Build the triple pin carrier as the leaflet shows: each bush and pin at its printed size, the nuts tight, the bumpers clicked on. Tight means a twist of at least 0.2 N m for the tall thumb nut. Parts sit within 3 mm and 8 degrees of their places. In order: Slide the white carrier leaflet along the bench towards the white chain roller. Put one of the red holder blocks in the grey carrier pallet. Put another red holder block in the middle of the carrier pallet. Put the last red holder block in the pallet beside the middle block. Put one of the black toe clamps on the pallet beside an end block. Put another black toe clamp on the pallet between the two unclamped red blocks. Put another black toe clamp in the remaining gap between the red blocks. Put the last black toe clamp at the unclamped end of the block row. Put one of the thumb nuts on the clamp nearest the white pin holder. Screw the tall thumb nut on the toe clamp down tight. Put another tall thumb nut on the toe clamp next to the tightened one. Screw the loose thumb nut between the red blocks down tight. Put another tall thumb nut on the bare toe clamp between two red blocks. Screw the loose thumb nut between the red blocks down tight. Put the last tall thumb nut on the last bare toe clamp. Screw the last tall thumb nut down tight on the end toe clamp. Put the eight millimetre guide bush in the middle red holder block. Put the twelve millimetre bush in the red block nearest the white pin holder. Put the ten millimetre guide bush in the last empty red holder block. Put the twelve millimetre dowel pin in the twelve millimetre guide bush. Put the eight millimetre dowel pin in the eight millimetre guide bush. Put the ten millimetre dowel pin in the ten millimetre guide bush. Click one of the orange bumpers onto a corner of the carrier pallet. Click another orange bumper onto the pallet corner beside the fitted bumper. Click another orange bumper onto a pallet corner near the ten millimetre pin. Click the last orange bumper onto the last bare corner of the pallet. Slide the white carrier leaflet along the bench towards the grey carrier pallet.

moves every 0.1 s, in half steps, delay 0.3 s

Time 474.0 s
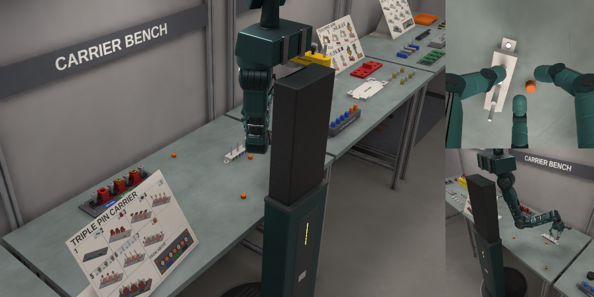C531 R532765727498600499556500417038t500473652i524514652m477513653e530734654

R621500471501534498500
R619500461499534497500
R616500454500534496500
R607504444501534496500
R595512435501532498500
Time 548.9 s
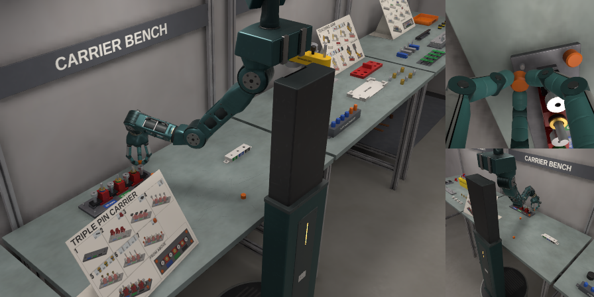C531 R408773681500600500515500401016t500483652i514508652m486508652e473719643

R505518498
R508534497
R505530498
R503518499
R500512500
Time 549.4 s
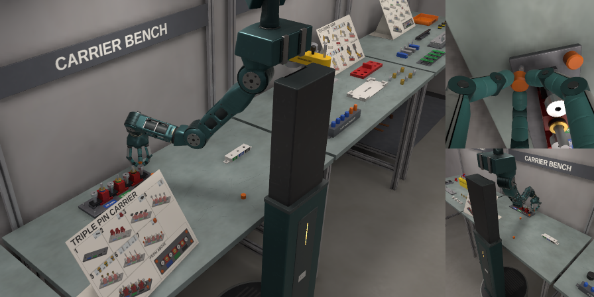C531 R409775681500600500515500401016t500483652i514508652m486508652e474719643

R500512500
R500510500
R500508500
R500506500
hold
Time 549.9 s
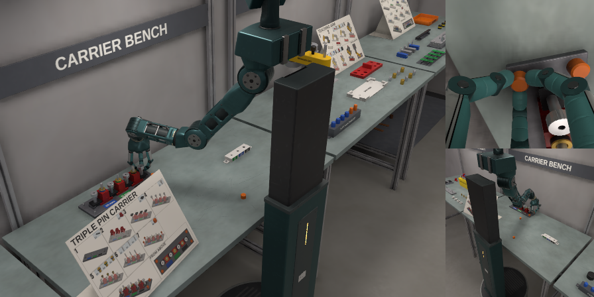C531 R409780681500600500515500401016t500483652i514508652m486508652e474720643

hold
R500508500t500514493i483490490m518489489
R500512500m518489489
R500516500i482490490m518489489
R500520500m518489489
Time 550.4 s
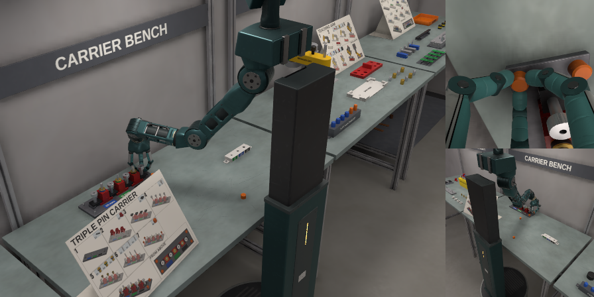C531 R409781681500600500515500401016t500484652i514508652m486508652e474720643

R500522500
R500522500
Ri481489489
hold
R502514501
R502506501
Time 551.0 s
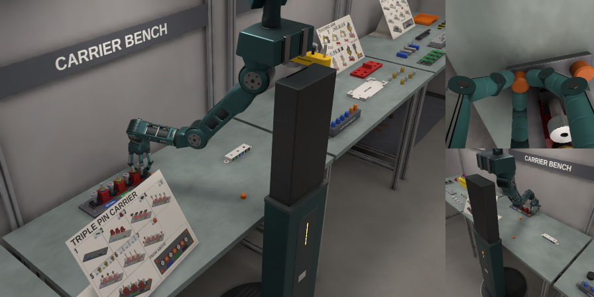C531 R409782681499600501515501401016t500484651i514508652m486508652e474719643

R500500500
R500496500
R500494500
R500492500
hold
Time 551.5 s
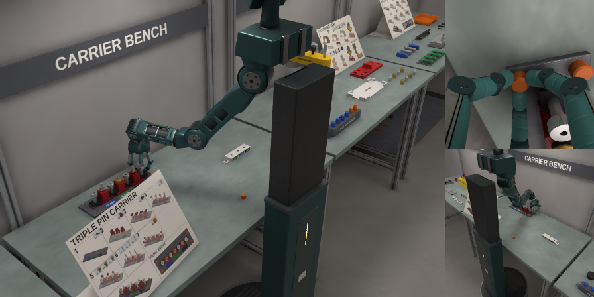C531 R409781681500600500515500401016t500484652i514508652m486508652e474720643

hold
R500496500t500511495i486492492m515491492
R500498500t500504499i495497498m505497498
Rt500499500i501500500m499500500
R500500500t500499500
Rt500498499i501501499m499501499
Rt500498499i501501499m498501499
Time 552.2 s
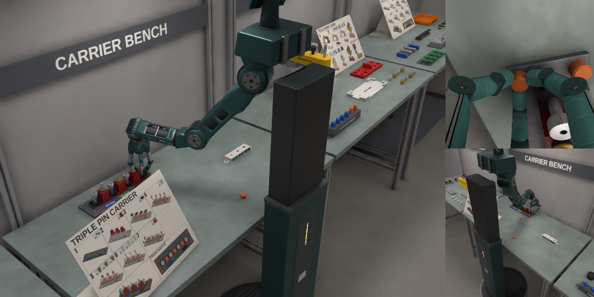C531 R409781681500600500515500401017t500483652i514508652m485508652e474720643

Rt500495500i505503500m495503500
Ri505503500
hold
R502496501t500497500i503502500m498501500
R502480501t500497500m498501500
R501460498
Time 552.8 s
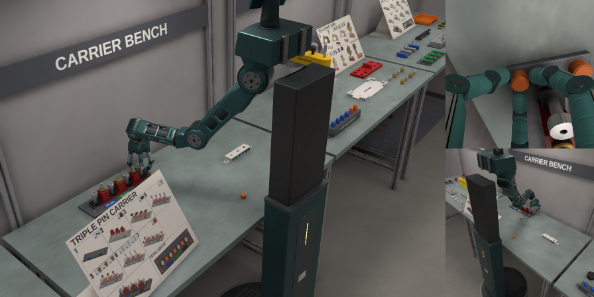C531 R409781681500600500515500401030t500477652i520512652m480512652e474720643

R501440498
R500430500
R500448500
R500472500
hold
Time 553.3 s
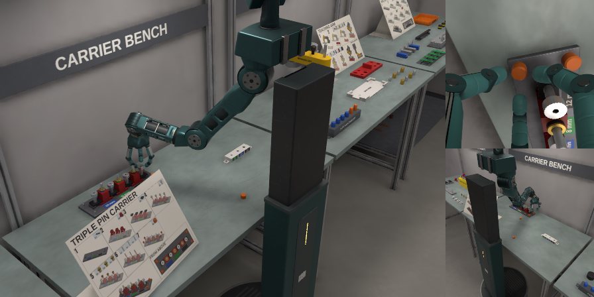C531 R409772681500600500515500401035t500474652i522513652m478513652e474720642

R499498502
hold
hold
hold
B494500495
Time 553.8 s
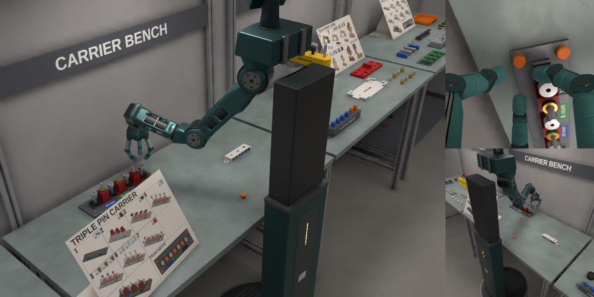C531 R409765681500600500515500401036t500474652i523513652m478513652e474719643

B485500486
B474501475
B464501465
R508494496 B455502458
B447502451
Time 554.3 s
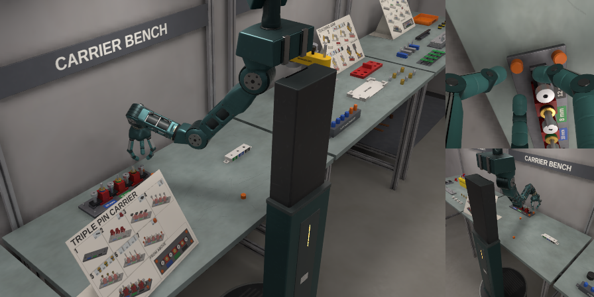C531 R413766682500600500513500401036t500474652i523513652m478513653e476719642

R502498499 B441503446
B437503442
B435504441
B435504441
B436504442
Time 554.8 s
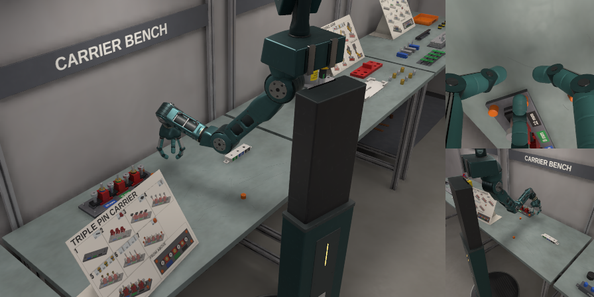C531 R447765682500600500495500400036t500474652i523513652m478513653e499719633

R500500500 B439503446
B444503451
B450503455
R496502502 B459502463
B468501473
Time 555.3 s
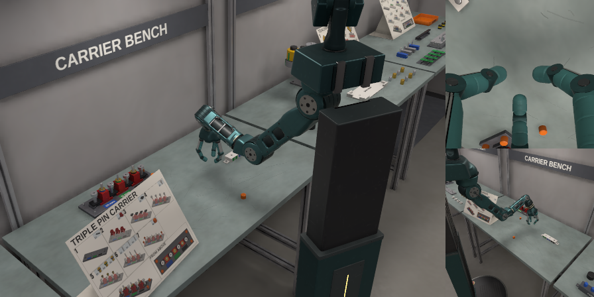C531 R491765673500600500471500404036t500474652i523513652m478513653e533719611

B478501482
R497504505 B489501491
R496504503
hold
hold
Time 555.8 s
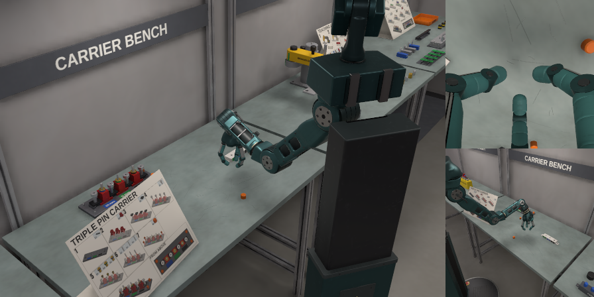C531 R508764666500600500462500408036t500474652i523513652m478513653e543719600

R500498500
hold
hold
hold
hold
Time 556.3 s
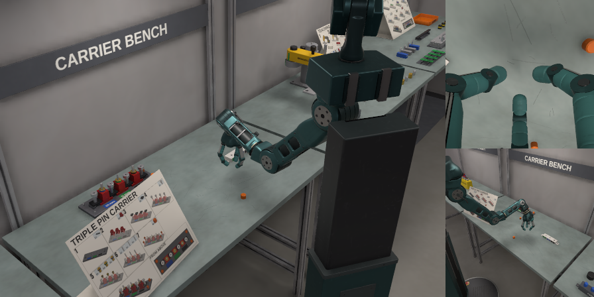C531 R507765666500600500462500407036t500474652i523513652m478513653e543719600

R505500483 B500500500
R514500459500498500500
R523502429500494500500
R532508408500494500500
R531528406500494500500
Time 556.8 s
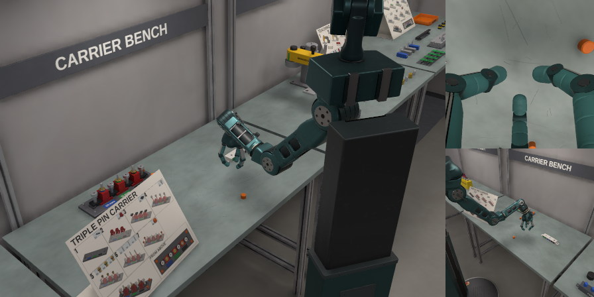C531 R508765663500600500462500407036t500474652i523513652m478513653e544720599

R527548419498494500500
R517552445498494498500
R507544470
R502526489
R502510498
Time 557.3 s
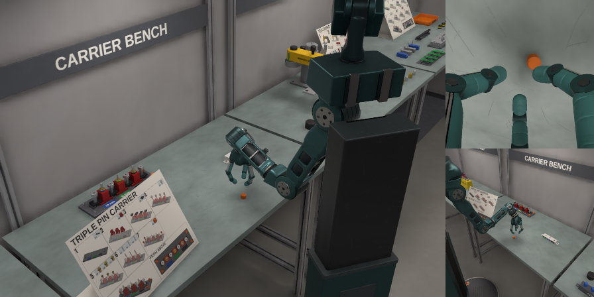C531 R516772641500600500468500405036t500474652i523513652m478513653e555732582

hold
hold
hold
R502510498
R501520494500500502500t500502500i498499500m502499500
R501528494t500504500i496498500m504497500
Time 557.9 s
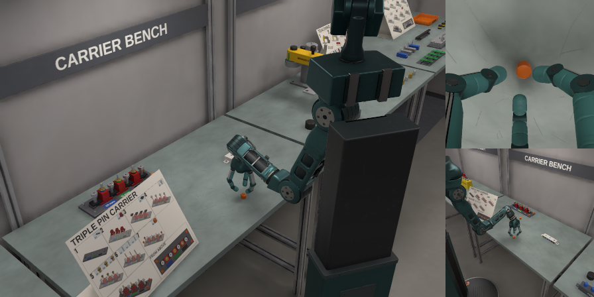C531 R516777639500600500469500405036t500474652i523513652m478513653e558734578

R502532498t500504500
R500524500t500504500i496498500m505497500
R500510500t500504500i496498500m505497500
Rt500504500i496498500m505497500
R500500500t500504500i496497500m505497500
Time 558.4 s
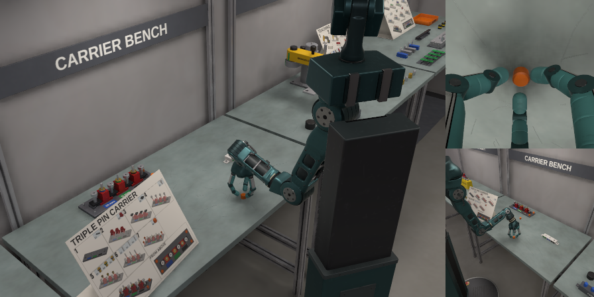C531 R516782638500600500469500405029t500477652i520511652m481511653e559734577

Rt500504500i499500500m501500500
Rt500501500i499499499m502499499
R500498500t500504498i492496496m508495496
R500480500t500509496i486492493m515492492
R500458500t500512493i482490490m518490489
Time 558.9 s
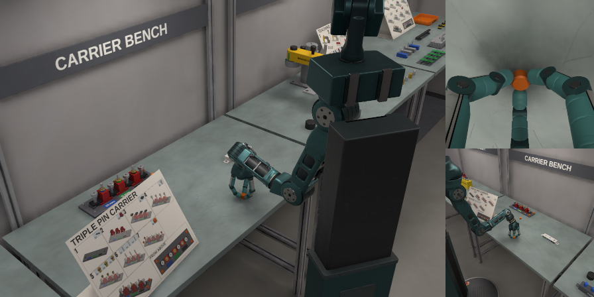C531 R516784638499600500469500405019t500483653i517510653m485509653e559734577

R500438500t500512494m517490490
R500428500
R500444500
R500468500
R500486500
